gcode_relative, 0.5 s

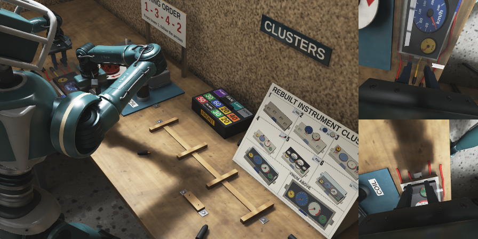R 406 15 79, 0 0 -100, -86 51 0, 31. L 569 295 82, 0 1 -100, -86 51 1, 31. Base. Camera -702 -863 1049, 72 34 -61, 43 -91 0

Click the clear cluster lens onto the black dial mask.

T1 G91 G1 X-0.1 Y-0.9 Z-5.2 A-0.6 B0.2 C0.0 S16.7
T2 G91 G1 X-0.6 Y-0.7 Z-8.2 A-0.5 B0.1 C0.0 S17.0
